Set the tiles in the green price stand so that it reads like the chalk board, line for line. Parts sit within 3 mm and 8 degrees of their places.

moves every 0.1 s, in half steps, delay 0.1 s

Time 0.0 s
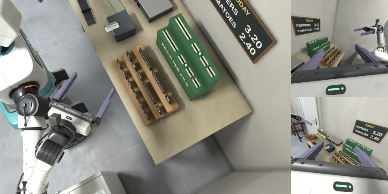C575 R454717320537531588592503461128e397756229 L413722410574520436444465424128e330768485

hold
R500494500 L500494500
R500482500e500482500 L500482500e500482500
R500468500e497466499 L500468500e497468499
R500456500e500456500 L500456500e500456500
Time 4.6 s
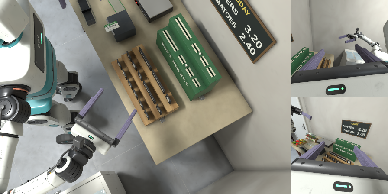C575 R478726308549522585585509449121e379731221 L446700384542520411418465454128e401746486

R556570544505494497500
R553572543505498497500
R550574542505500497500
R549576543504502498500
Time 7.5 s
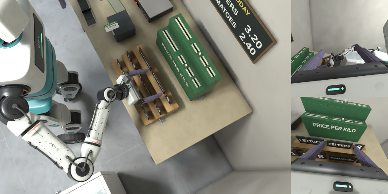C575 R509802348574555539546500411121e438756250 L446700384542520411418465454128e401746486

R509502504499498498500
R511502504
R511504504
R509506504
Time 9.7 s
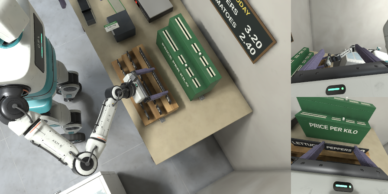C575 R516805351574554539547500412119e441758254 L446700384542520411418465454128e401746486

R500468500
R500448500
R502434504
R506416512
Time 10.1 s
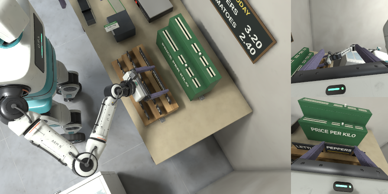C575 R516795351574554539547500412119e442753253 L446700384542520411418465454128e401746486

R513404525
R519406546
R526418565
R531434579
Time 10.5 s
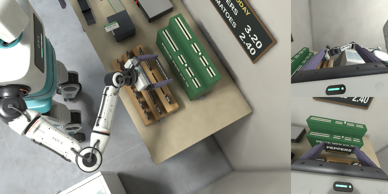C575 R520775361574555539547499412119e451744262 L446700384542520411418465454128e401746486

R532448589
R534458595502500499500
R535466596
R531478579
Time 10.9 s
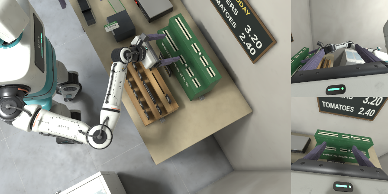C575 R528765381574555539547500412108e459739283 L446700384542520411418465454128e401746486

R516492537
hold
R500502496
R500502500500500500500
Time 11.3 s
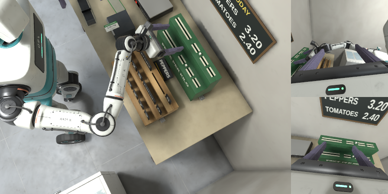C575 R529764386574554540547500412108e460738288 L446700384542520411418465454128e401746486

hold
hold
R493502495499500503520
R487506488498500505500
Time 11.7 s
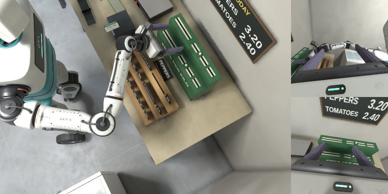C575 R529765386573555539547500412108e460738288 L446700384542520411418465454128e401746486

R486512485494500510500
R486522485490500516500
R485530483488500522500
R483536480486500525500
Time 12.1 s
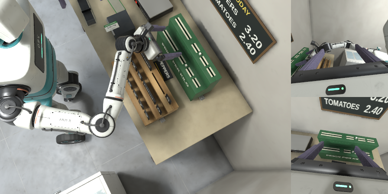C575 R526769382567566535547500412128e460737287 L446700384542520411418465454128e401746486

R483538475485500528500
R481540476485500528500
R479540477487500527500
R480538479487500527500
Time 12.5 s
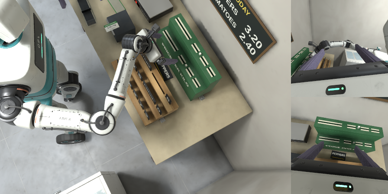C575 R522778377551581527547500412128e460735289 L446700384542520411418465454128e401746486

R483536480487500527500
R484534481488500524500
R486530482489500519500
R490526485491502513500
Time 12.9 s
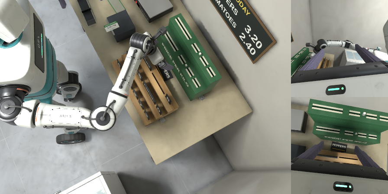C575 R518785373536591520547500412128e461735293 L446700384542520411418465454128e401746486

R494520492
R496514497
R499508498500500500500
hold
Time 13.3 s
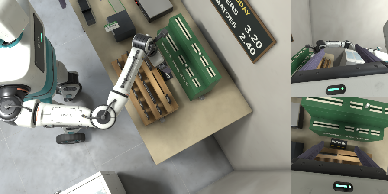C575 R517789371533593517547500412128e461736293 L446700384542520411418465454128e401746486

hold
hold
R496488497
R493482495
R497510499496502506500
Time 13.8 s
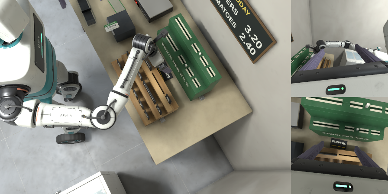C575 R517787371533593518547500412128e461735293 L446700384542520411418465454128e401746486

R504550504494504514500
R512582510493506517500
R516594510492506515500
R515592508493506513500
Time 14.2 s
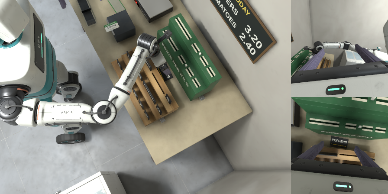C575 R518799372524596512544501410128e460740303 L446700384542520411418465454128e401746486

R515582508494504510500
R514568506496502506500
R510554506
R506534504
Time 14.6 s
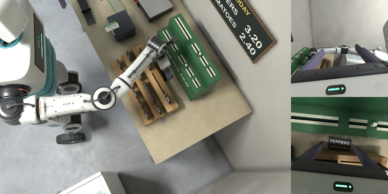C575 R521816374517598508541500409128e458746315 L446700384542520411418465454128e401746486

R505518502
R503506501
R501502502
hold
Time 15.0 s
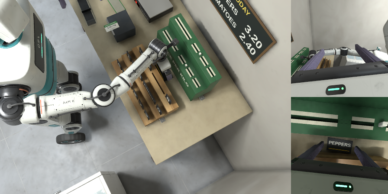C575 R522820374517598508541500409128e457747316 L446700384542520411418465454128e401746486

hold
R500500500
R504502498498502501500
R505504497
R504506500500502500500
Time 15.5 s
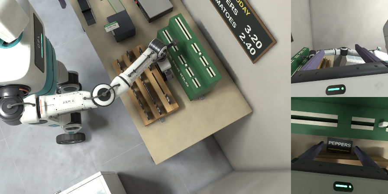C575 R522820374517598507541500409128e457747317 L446700384542520411418465454128e401746486

R504510500
R503512501
R501512502
R503512501
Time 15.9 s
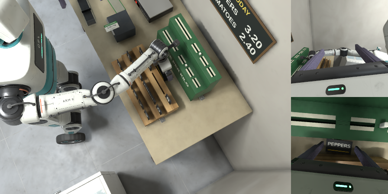C575 R523823374517598508540500408128e456748319 L446700384542520411418465454128e401746486

R503512501
R501510502
R501510502
R502510499
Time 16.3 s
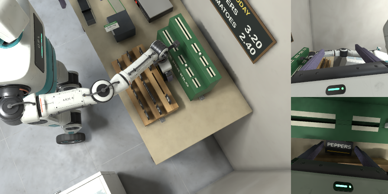C575 R523825375517598508540500408128e455748321 L446700384542520411418465454128e401746486

R502510499
R503510501
R503508501
hold
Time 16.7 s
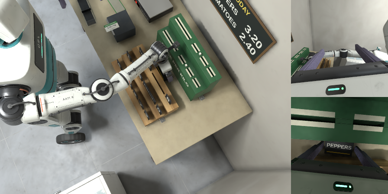C575 R524827374517598507540500408128e455749322 L446700384542520411418465454128e401746486

hold
R500500500500500500480
hold
hold
hold
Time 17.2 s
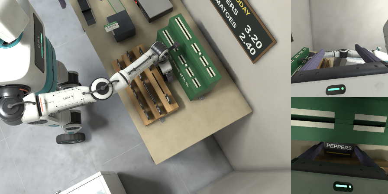C575 R524828375517598508540500408120e455749323 L446700384542520411418465454128e401746486

hold
hold
R500486500
R500468500
R500448500
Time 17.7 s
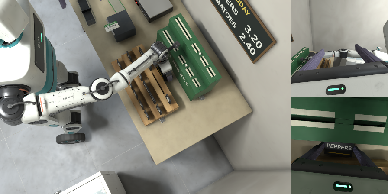C575 R524825375518598507540500408119e455748321 L446700384542520411418465454128e401746486

R499432498
R494414496e519456475
R487402496
R470408490503500496500
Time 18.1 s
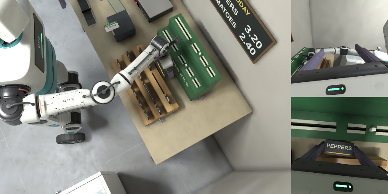C575 R523809374518598507540500408119e459740314 L446700384542519411418465454128e401746486

R457420486505500493500
R460428487508500485500
R466432495512498476500
R475436504516498470500
